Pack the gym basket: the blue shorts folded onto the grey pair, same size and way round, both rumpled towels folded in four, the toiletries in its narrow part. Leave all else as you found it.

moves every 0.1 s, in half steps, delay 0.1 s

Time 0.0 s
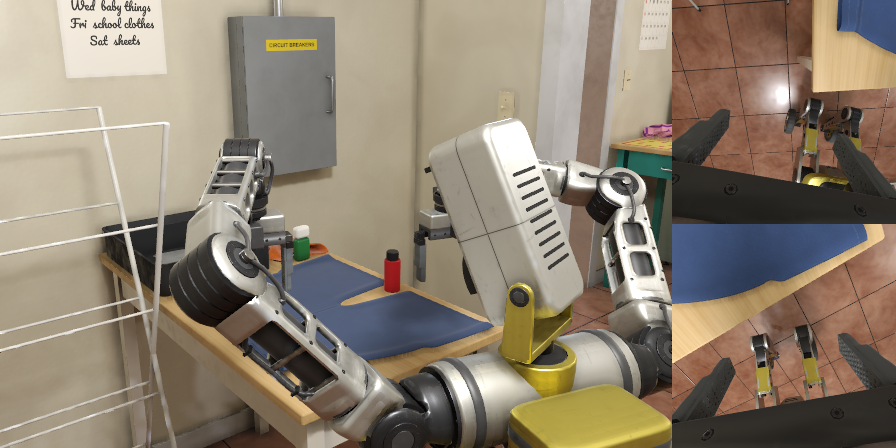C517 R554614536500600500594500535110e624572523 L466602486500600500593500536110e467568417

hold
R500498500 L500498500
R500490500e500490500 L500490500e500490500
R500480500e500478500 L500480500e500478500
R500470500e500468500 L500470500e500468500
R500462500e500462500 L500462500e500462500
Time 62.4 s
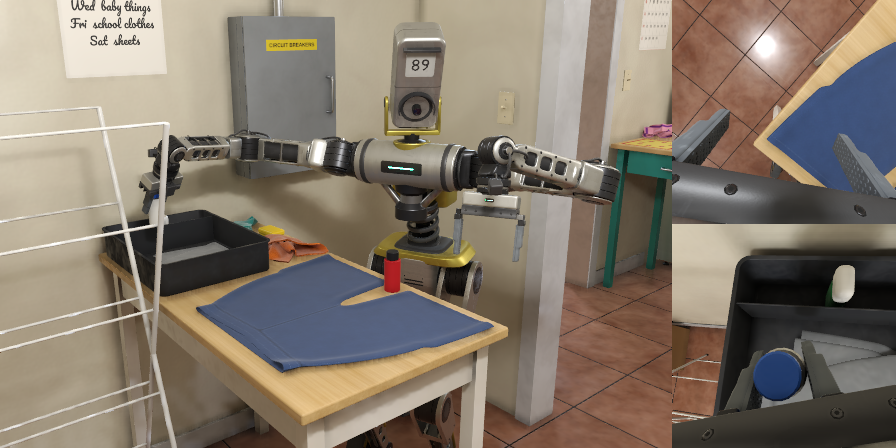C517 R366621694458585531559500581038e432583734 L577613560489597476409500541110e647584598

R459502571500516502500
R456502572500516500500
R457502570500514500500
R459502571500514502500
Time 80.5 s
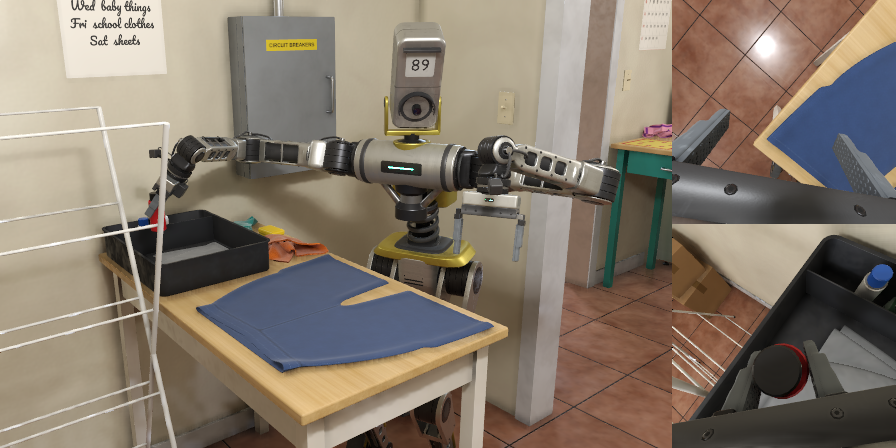C517 R370618677442581509514500599042e433585737 L577613560489597476409500541110e646584598

R439502567500528502500e499498496
R439500567500528502500e499496492
R437500567500526500500e496492485
R437500567500526500500
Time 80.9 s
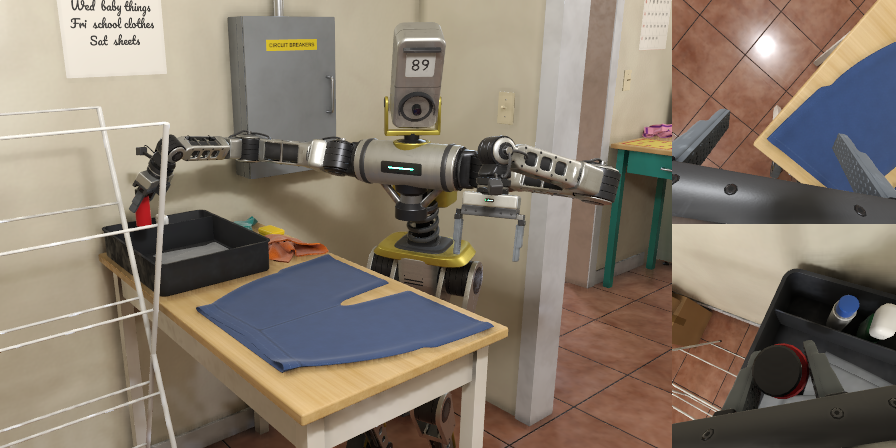C517 R356619692445581521535500594042e432584735 L577613560489597476409500541110e646584598

R439502565502526502500
R442502564502526502500
R444500560500524500500
R447500555500522500500
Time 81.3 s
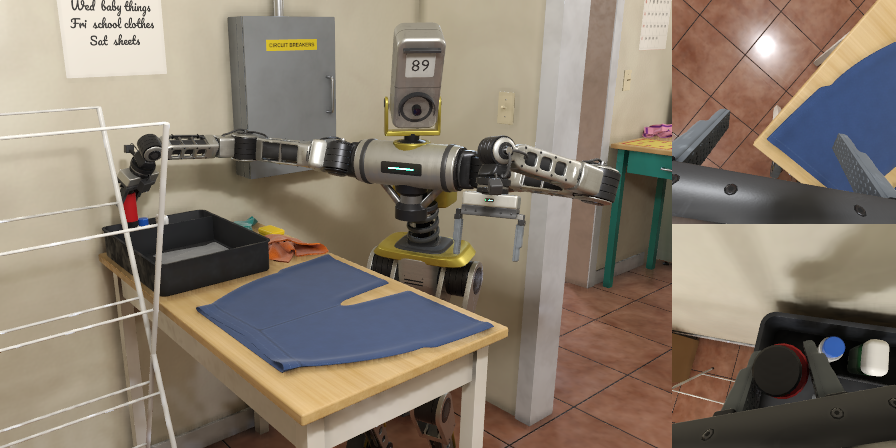C517 R342619706450581531553500585042e430582729 L577613560489597476409500541110e646584598

R462500539500516500500
R483500516502508502500
hold
R500500498500500500500
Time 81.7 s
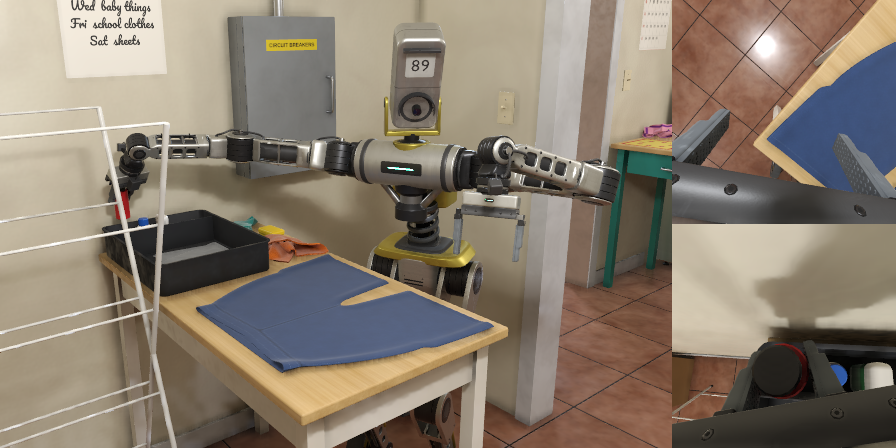C517 R336619713454581536561500579042e429580718 L577613560489597476409500541110e646584598

hold
hold
hold
R500524498
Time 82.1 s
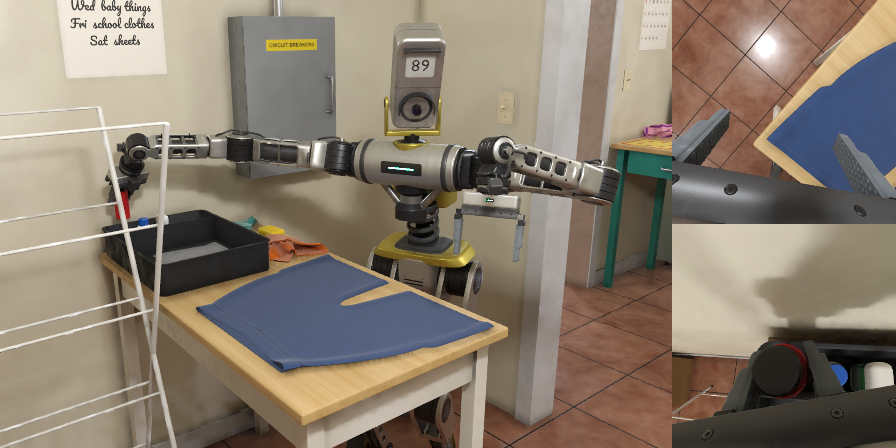C517 R336620713454581536561500579042e429580718 L577613560489597476409500541110e646584598

R498548498500502500500
R496558497500504500500
R497556495498504500500
R498552498
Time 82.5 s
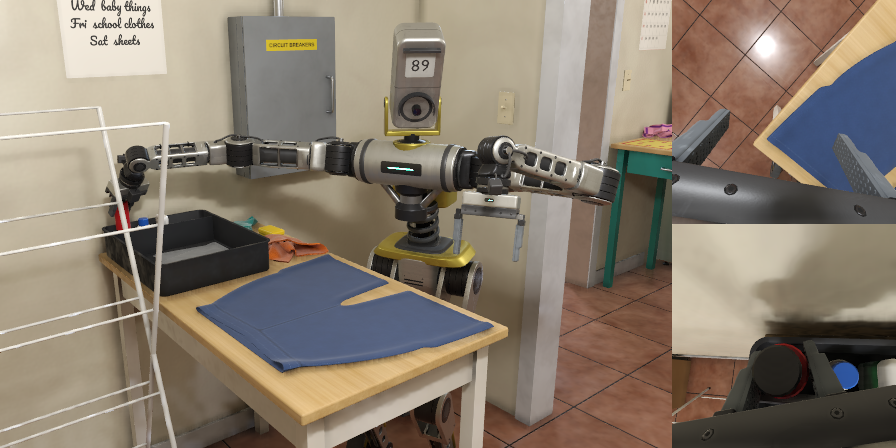C517 R335628713454581537563499578042e428583717 L577613560489597476409500541110e646584598

R500550500
R502550500
R500548498
R500536498500500500500
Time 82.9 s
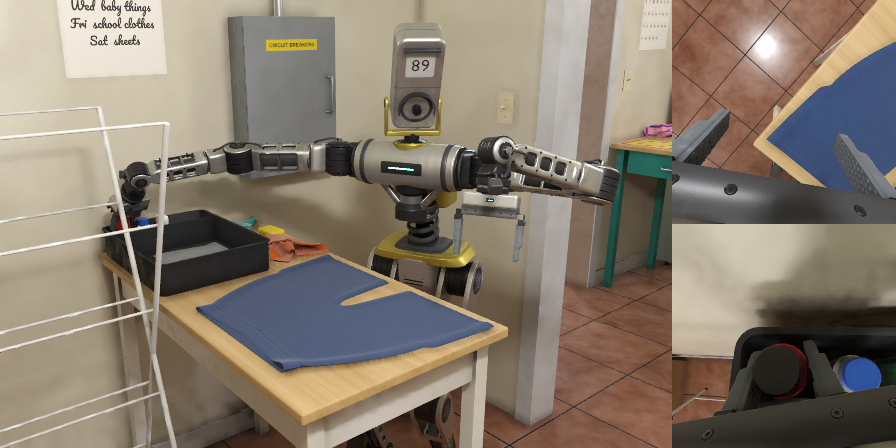C517 R335641712455581537563500577042e428588715 L577613560489597476409500541110e646584598

R500524500
R500518502
R500518500
hold
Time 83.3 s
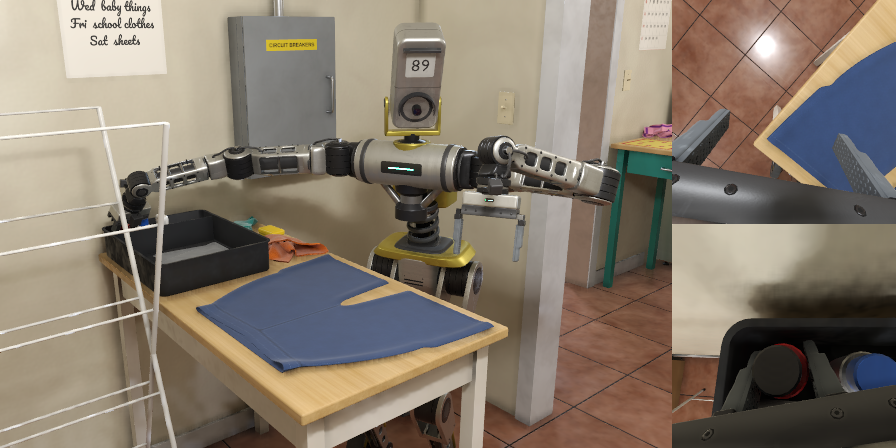C517 R335647712455581537564500577042e428591713 L577613560489597476409500541110e646584598

R500502500
hold
hold
R502500500500500500510
R502500500500502500507
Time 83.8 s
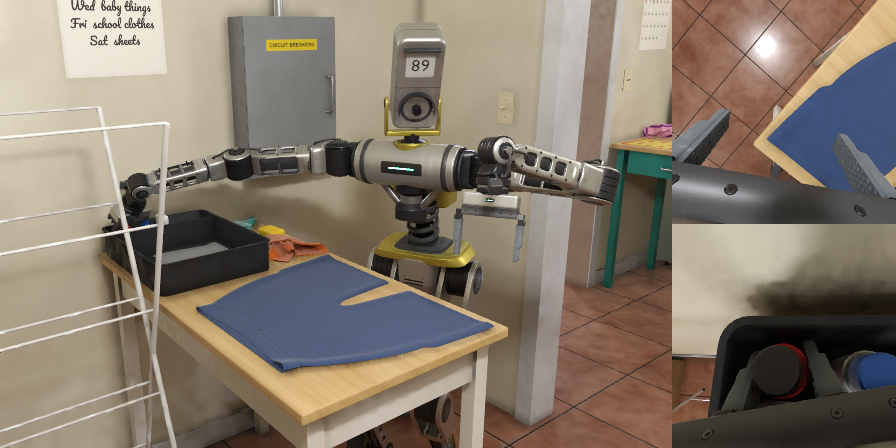C517 R335648712455581537563500577044e428592713 L577613560489597476409500541110e646584598

hold
R502494498e498488502
R509464491
R519432485
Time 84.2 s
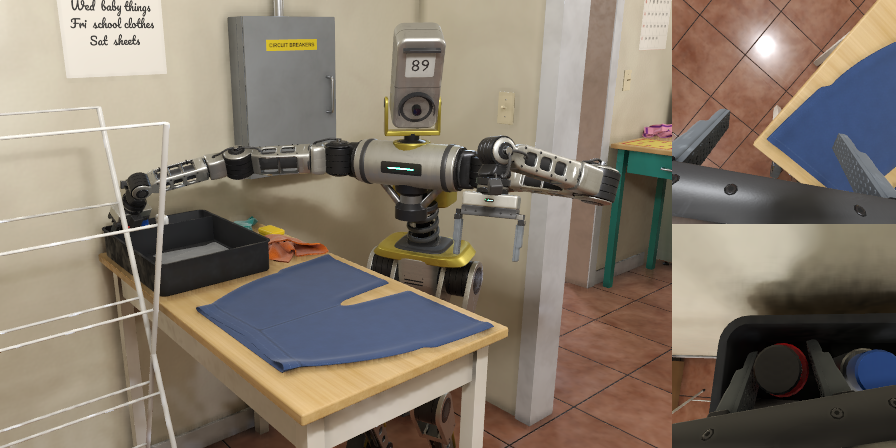C517 R335647712455581538564500577049e428591713 L577613560489597476409500541110e646584598

R525424482
R530432478
R532438477
R530444478
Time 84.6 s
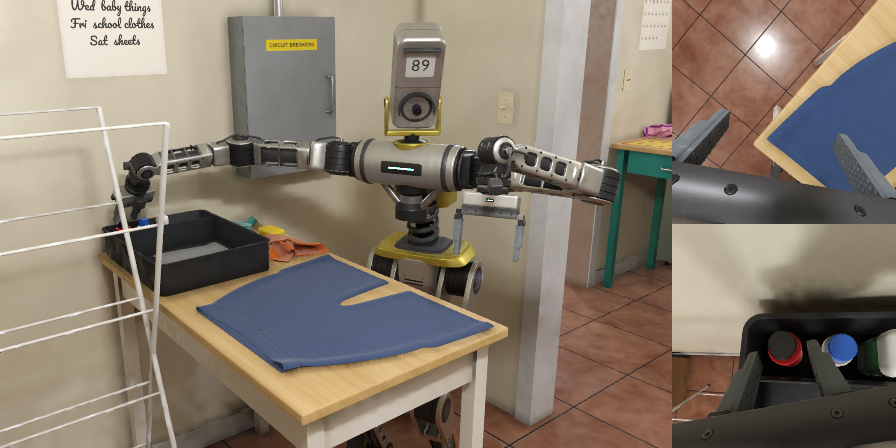C517 R341631707455581537564500577049e429584721 L577613560489597476409500541110e646584598

R518466487
hold
R500500498
hold
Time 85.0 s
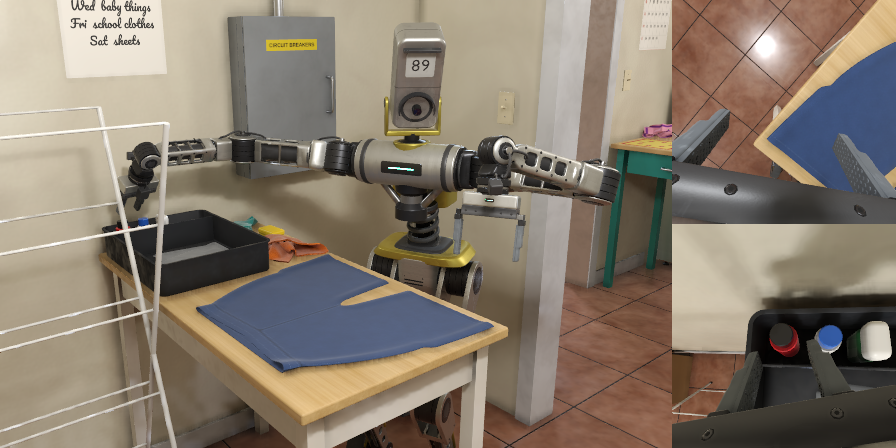C517 R345625705455581538564500577049e429582725 L577613560489597476409500541110e646584598

R505498495500498500506
R529496472500484500500
R557492446500470498500
R571490434500466498500
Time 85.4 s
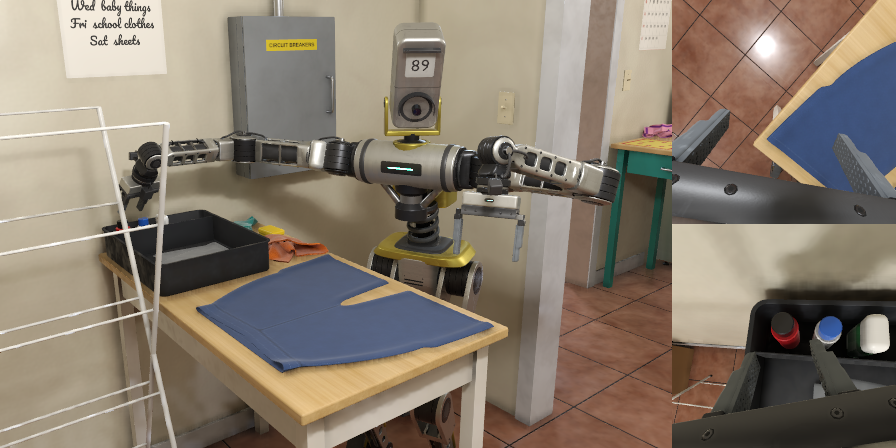C517 R349624701452581534558500582055e430583727 L577613560489597476409500541110e646584598

R573490432499464496500
R573490432499464496500
R575490433499464496500
R575490433501464496500
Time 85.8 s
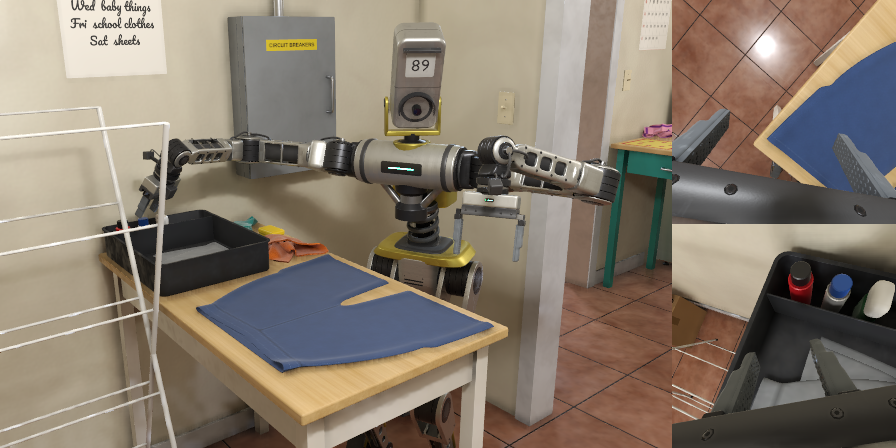C517 R365621686447582520534499594055e432585736 L577613560489597476409500541110e646584598

R575492433501464496500
R575492431499464496500
R575490431499464496500
R575490431499464496500
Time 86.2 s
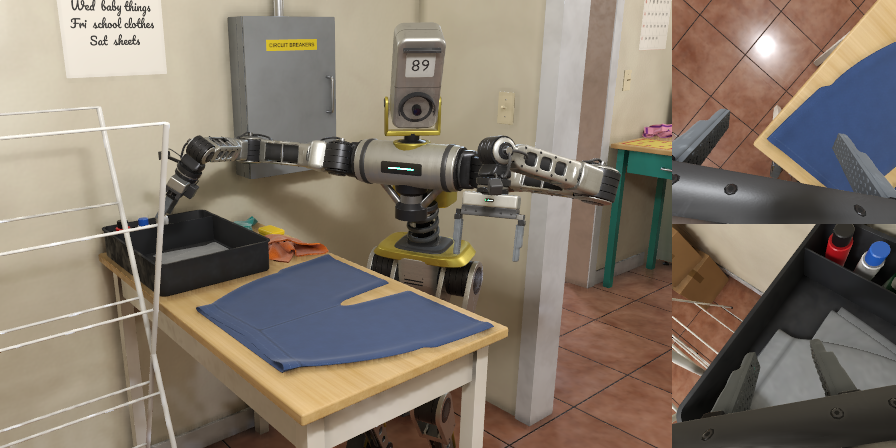C517 R380619673445583507510499599055e433585737 L577613560489597476409500541110e646584598

R573492434499464496500e498488488
R568496442501464496500e498488490
R561500449500464498500e498492490
R558504452500466498500e497494491
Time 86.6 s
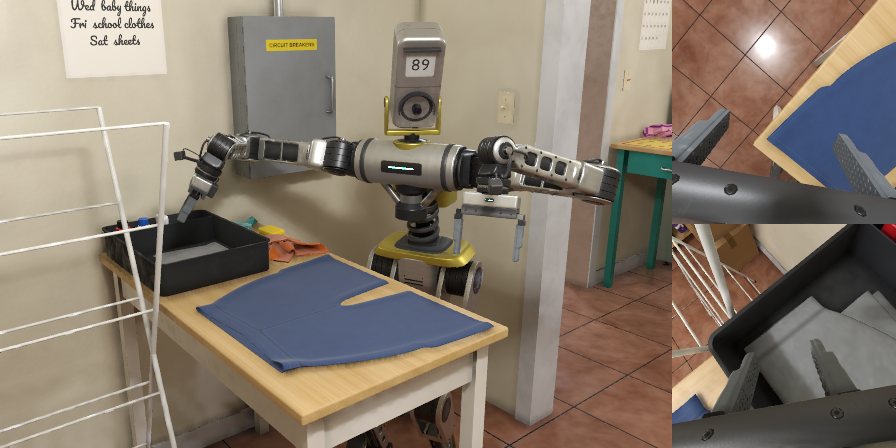C517 R396618659447585492483499599055e432583735 L577613560489597476409500541110e646584598

R558504452500466500500
R560502453500466500500
R560502455500466498500
R560504455500466498500
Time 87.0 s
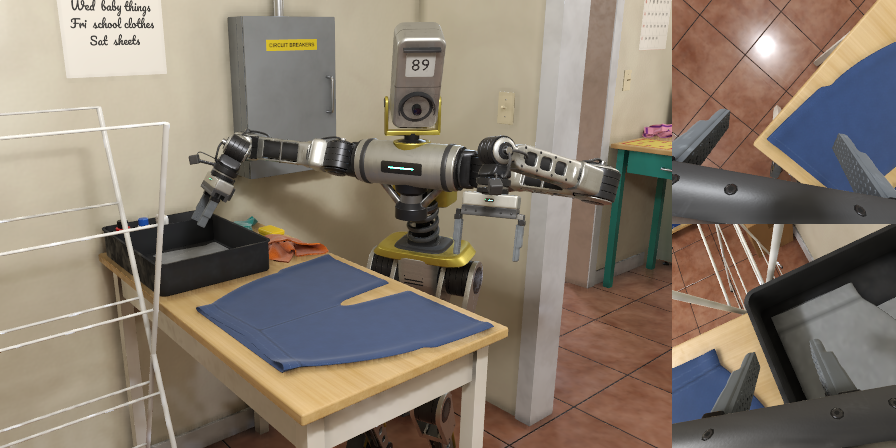C517 R411618648452585477455499589055e431582732 L577613560489597476409500541110e646584598

R560504453498466500500
R558502452498466500500
R560502455500466500500
R560504455500466500500e496482473
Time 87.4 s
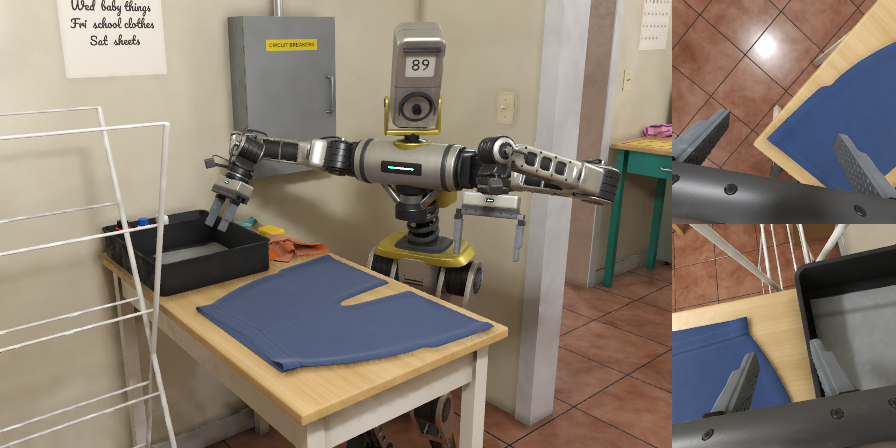C517 R424619638460585465434499575055e430580728 L577613560489597476409500541110e646584598

R562502455500464498500
R560502455500466498500
R560504455500466500500
R561502457500466500500
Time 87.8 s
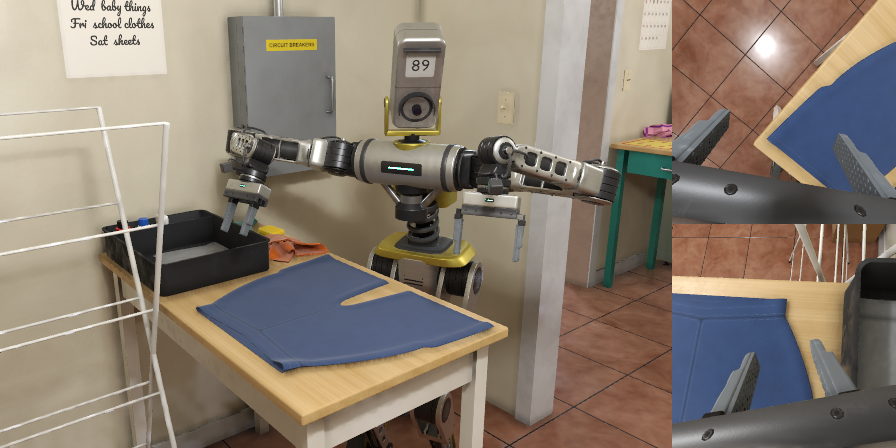C517 R436620629469585457418499558055e429577721 L577613560489597476409500541110e646584598

R561502457500466500500
R562504455500466500500
R562502455500466498500
R561502457500466498500e502486458
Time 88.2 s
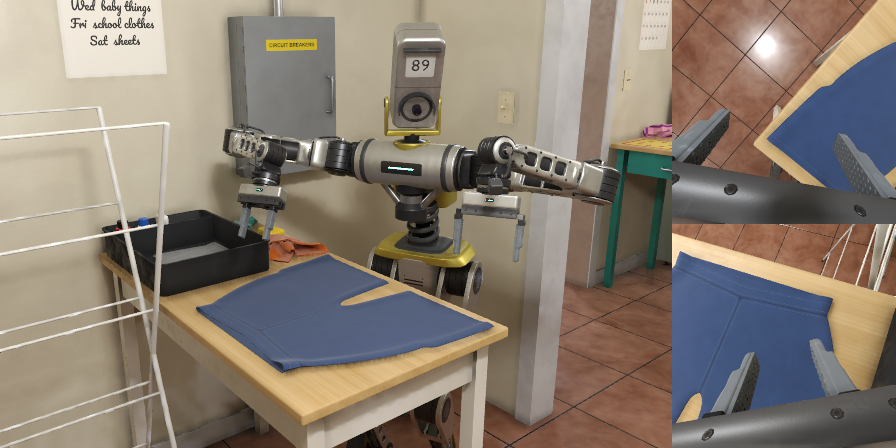C517 R451620618483585451405499532055e429575712 L577613560489597476409500541110e646584598

R565504459498466500500e505486456
R578502468498468500500e505490454
R591502476500472500500e508488447
R596504480500474500500e513486441
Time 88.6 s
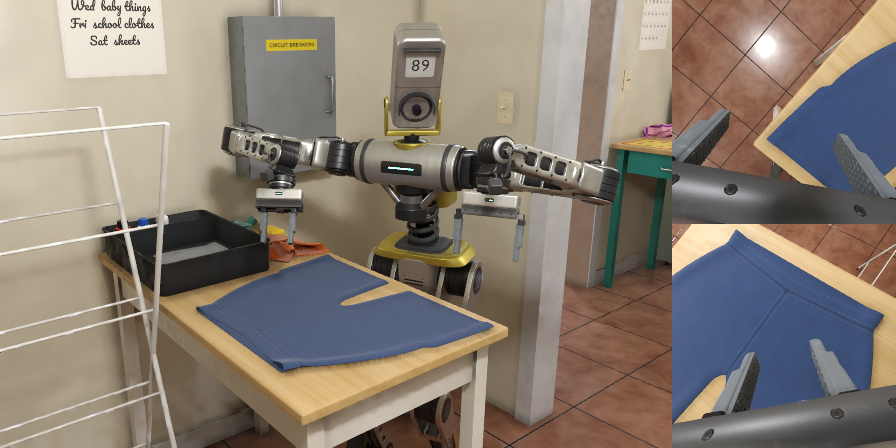C517 R467621610496585448400500507055e430572701 L577613560489597476409500541110e646584598

R598504483500476500500e515486440
R598504483500476498500e520488436
R600504481500474498500e525490433
R598504481500474500500e529492432
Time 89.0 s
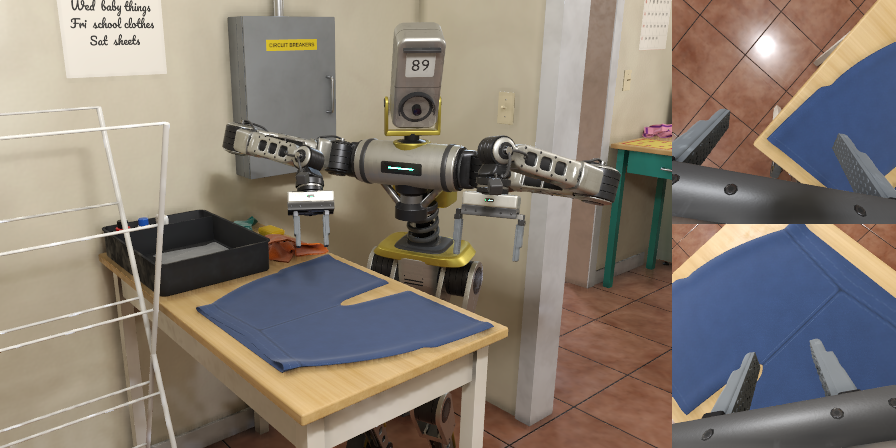C517 R486622607504585448400500491055e434569688 L577613560489597476409500541110e646584598

R598504481500474500500e533492432
R598504481500474500500e537492433
R598504483500474500500e541496433
R598504483500474498500e544500436
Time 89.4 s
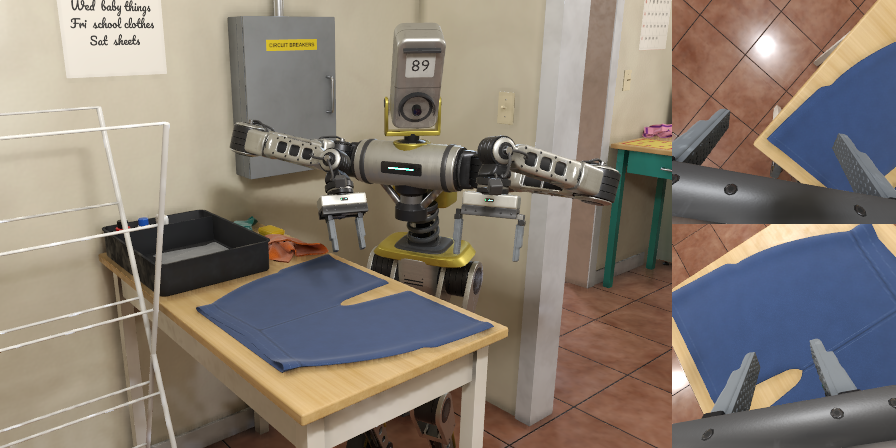C517 R510623602516585450405499469055e441567672 L577613560489597476409500541110e646584598

R592504484500476498500e545500442
R556502490498486500500
R518500499
hold
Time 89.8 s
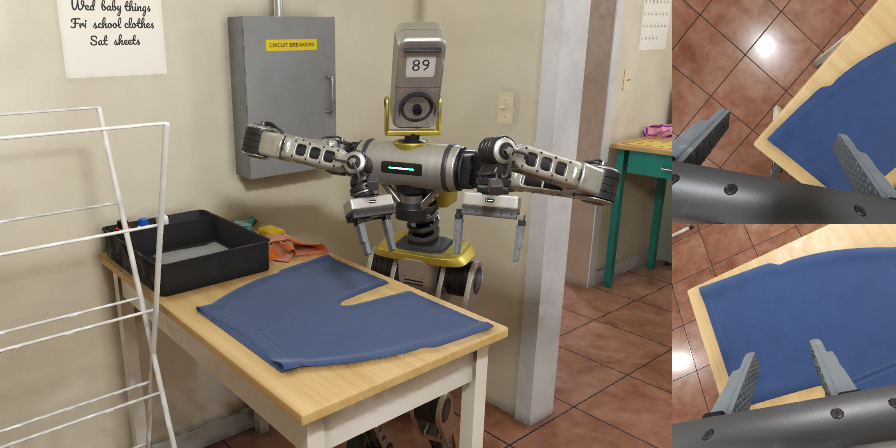C517 R526623600523585453410499456055e450567660 L577613560489597476409500541110e646584598

R498500500
hold
hold
R498500500
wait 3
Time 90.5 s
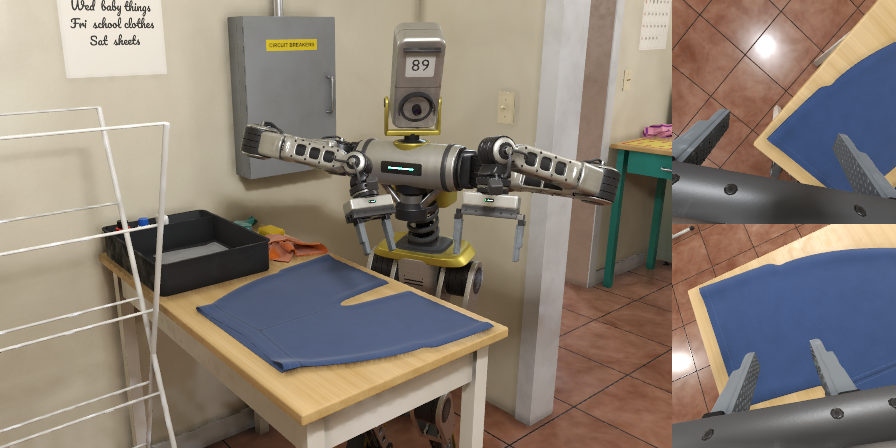C517 R526623600523585452410500456055e450567661 L577613560489597476409500541110e646584598

B500500499
B499500495
B499500489
B498500483
B497500478
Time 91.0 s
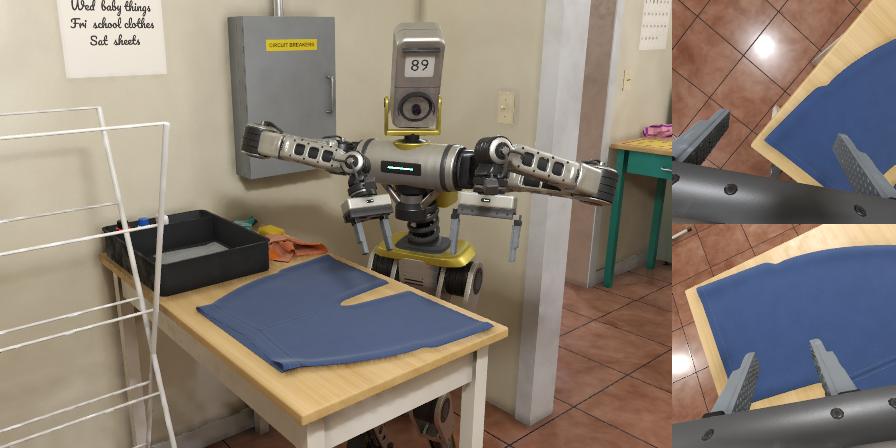C517 R524623601522585452409500458055e450567662 L574613560489597477410500543110e645584597

R498500500 L498500500 B496500473
B496500468
B495500462
B495500457
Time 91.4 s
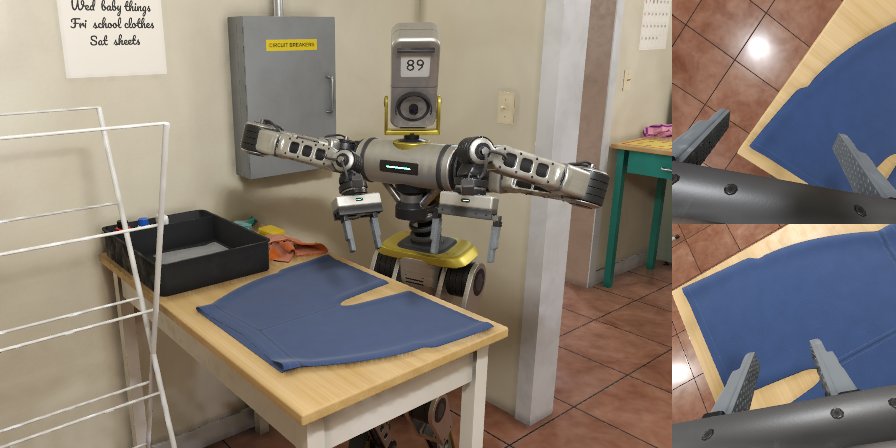C517 R516623606517585450406500467055e448567673 L563613560487597478414500551110e637584591

B494500452
B493501448
B492501443
B492501439
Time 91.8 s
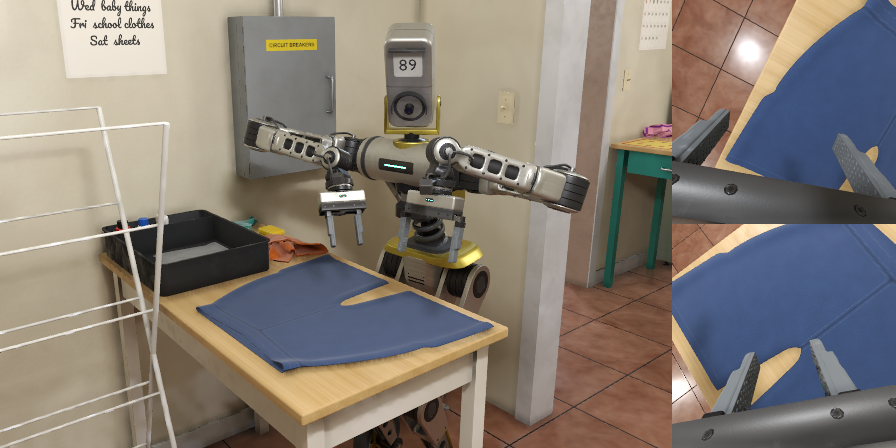C517 R505624615510585448402500481055e448567691 L544613563484597480423500563110e623584583

L498500502 B492500436
B492500432
B491500429
R500500502 B490501426
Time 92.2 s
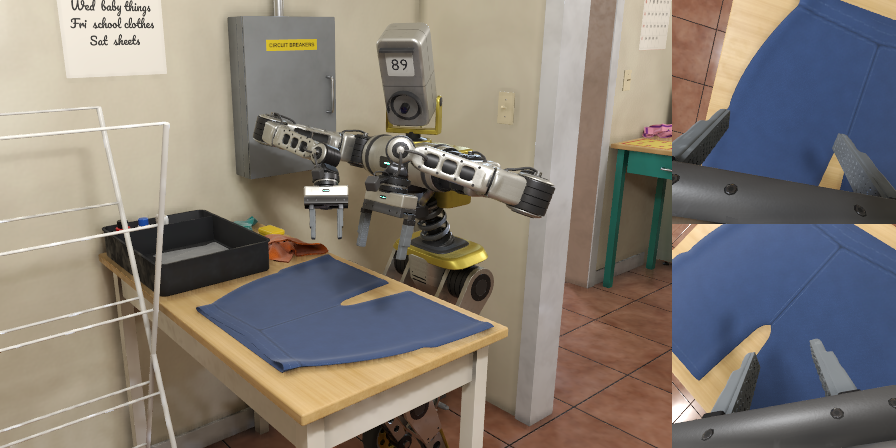C517 R492624630499585447400500501055e451567715 L520613572480597484437500578110e602584575

B490501423
B490501420
B490501419
B489501418
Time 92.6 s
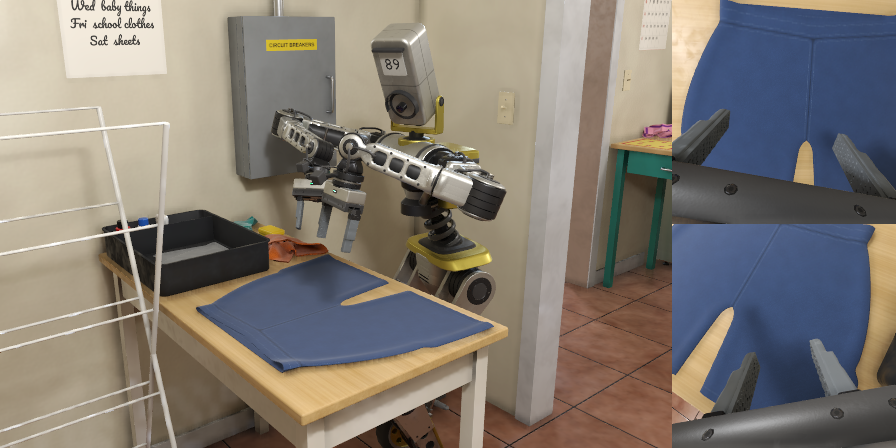C517 R482624651487585449403500525055e462567743 L495613587477597489457500590110e576584571

B489501416
B489501415
B490501415
B490501415
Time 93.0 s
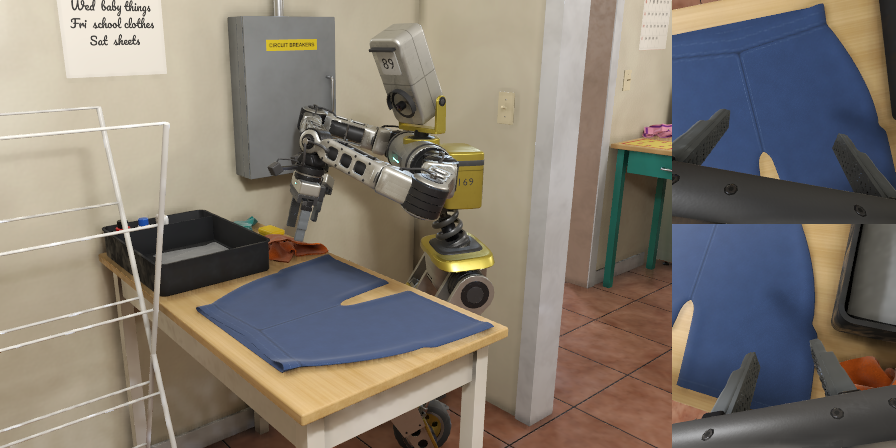C517 R476624676474585454413500549055e480567769 L473613611475597495481500598110e547584574

B489500416
B489500416
B489501417
B490501419
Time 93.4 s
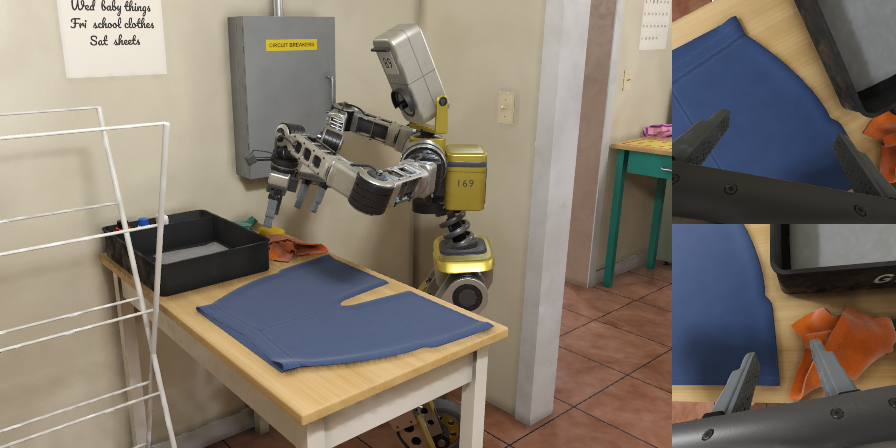C517 R477623701463585462428500570055e505567790 L457613639474597502507500600110e519584585

B490501421
B490501422
B490501425
B491500428
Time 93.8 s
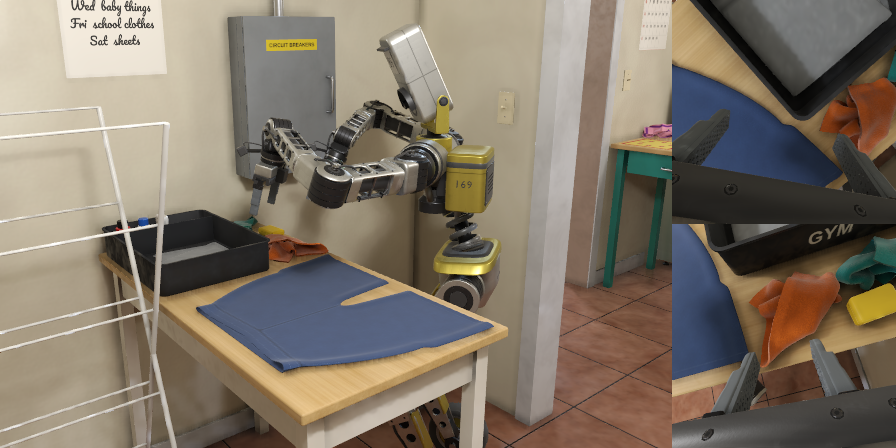C517 R484624724455585472447500585055e533567804 L449613668475597508531500595110e496584601

B491500431
B492501434
B492501438
B493500442
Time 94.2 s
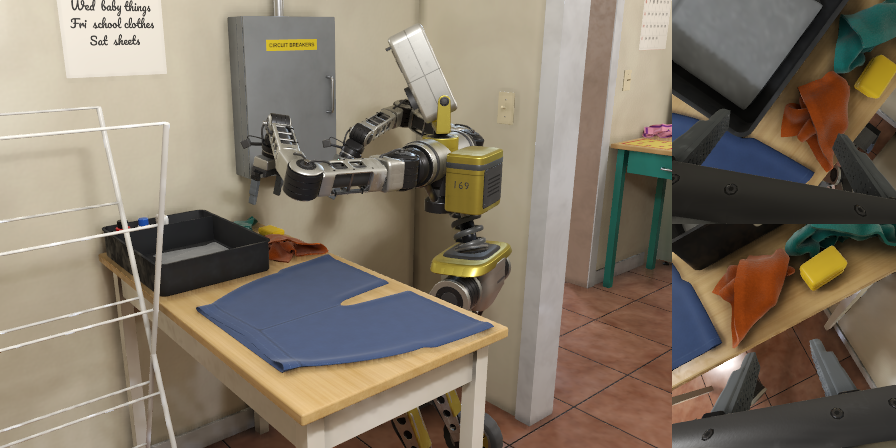C517 R494623741450585482466500594055e559567809 L449613694478597513550500586110e480584619

B493500447
B494500451
R498500498 L498500498 B494500456
B495500461
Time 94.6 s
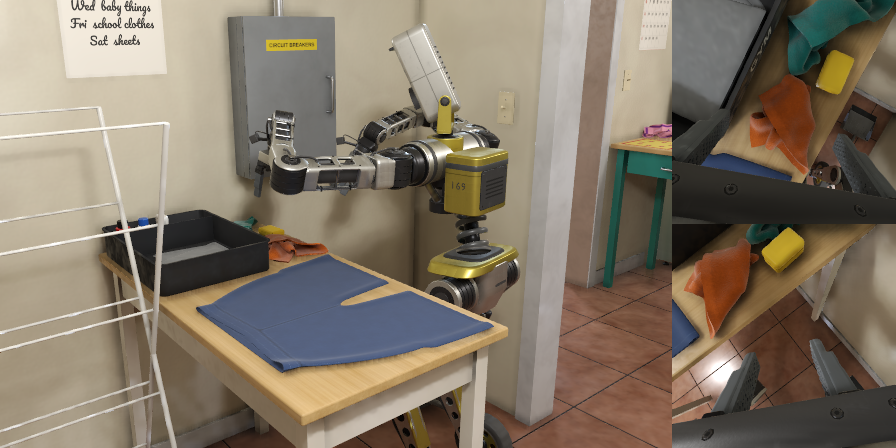C517 R504623753448585490481500598055e580567810 L452613714480597516563500577110e471584636

B496500466
B496500471
B497500477
L500500498 B498500482
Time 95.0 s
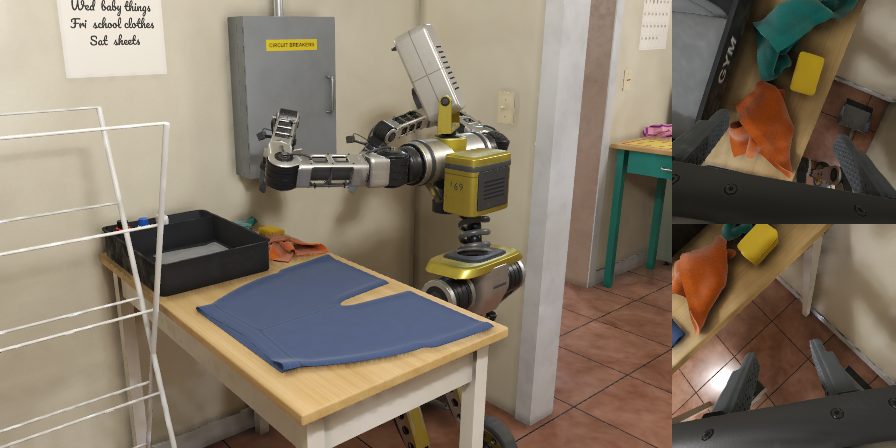C517 R511624760447585496491500600055e593567809 L455613726482597518571500571110e466584647

R498500500 L500500498 B498500488
L500500498 B499500493
B497500498
B488500500
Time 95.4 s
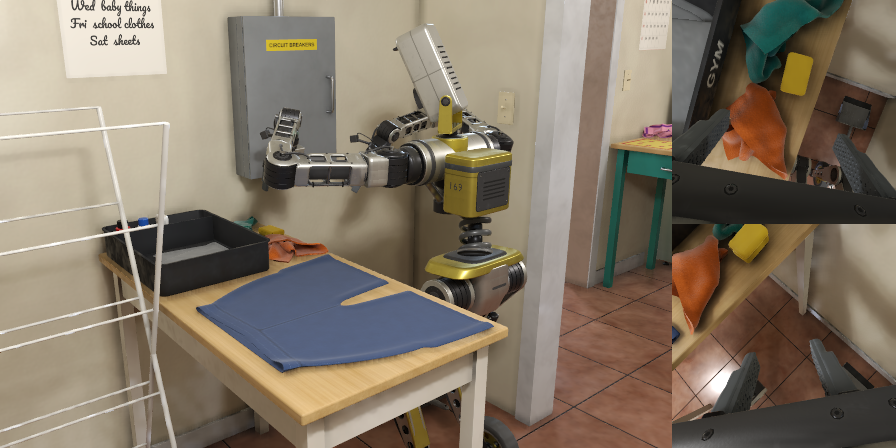C517 R513623762447585497494500600055e598567808 L457613729482597519573500568110e465584651

B473500500
R503498496500500500500 B459500500
B449500500
B443500500
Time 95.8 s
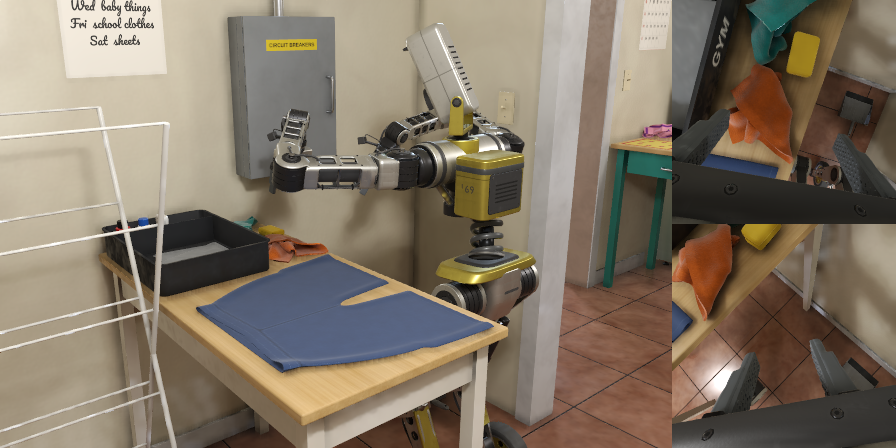C517 R521624751448585497494500600055e604567799 L465613719482597519573500568110e471584643

B441501500
B443500500
B450500499
R500500502 B461500499
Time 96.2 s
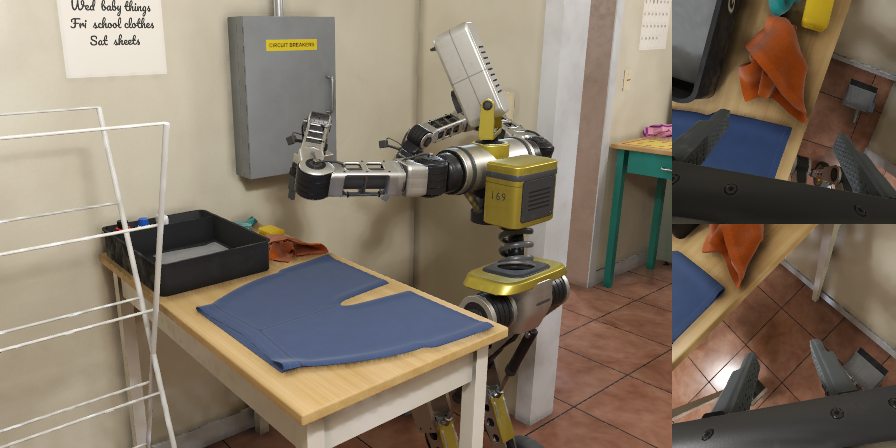C517 R537623731448585497494500600055e620567779 L480613699482597519573500568110e487584622

B474500500
B488500500
hold
B501500500
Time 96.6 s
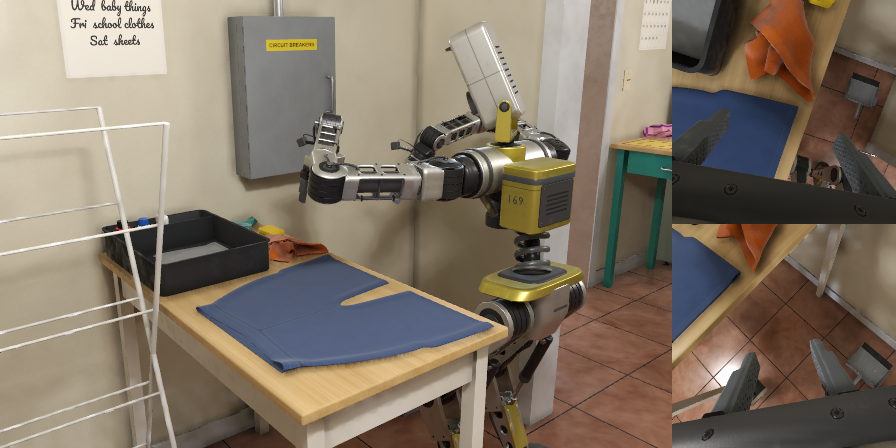C517 R543623723447585497495500600055e628567769 L487613691482596519573500568110e495584613

B499500500
B496500500
B495500500
B495500500
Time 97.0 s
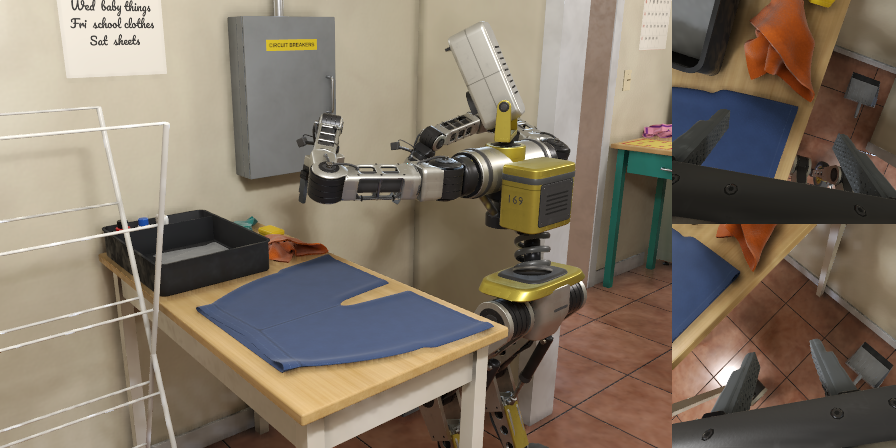C517 R543623723448585497495500600055e628567769 L487613691482597519573500568110e495584612

B494500500
B493500500
B493500500
B492500500
